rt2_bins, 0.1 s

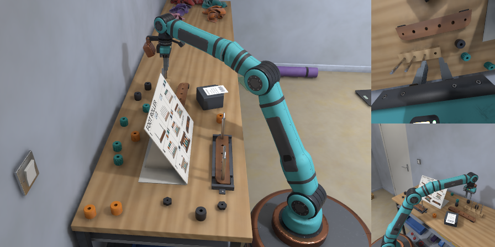R 868 -253 1033, 0 0 -100, -31 95 0, 29. Base. Camera 164 1198 1824, 31 -75 -58, -92 -38 0

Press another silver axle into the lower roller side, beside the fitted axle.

0 134 123 127 128 128 128 188 128 128 128
